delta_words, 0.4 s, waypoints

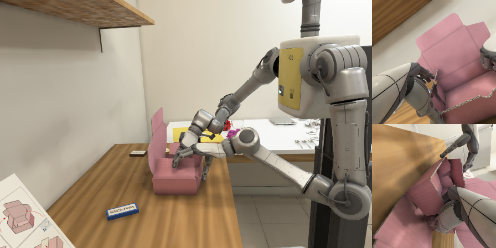R -56 459 1100, -58 81 7, -14 -1 -99, 0, tips 17 41 133, 25 54 134, 5 54 134, -11 55 130. L -5 397 882, -54 83 9, 84 54 3, 102, tips 9 8 134, 25 -110 135, 6 -110 136, -11 -111 131. Base. Camera 489, -1 25 97, 100 5 0

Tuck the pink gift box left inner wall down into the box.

R right 1 down 6 tipright 1 open 1t497533483i495481490m501493497r499497498 L left 1 down 6 away 6 tipaway 2 cw 11 tipright 4 close 1t500499500i501500500r500499500 B500500500
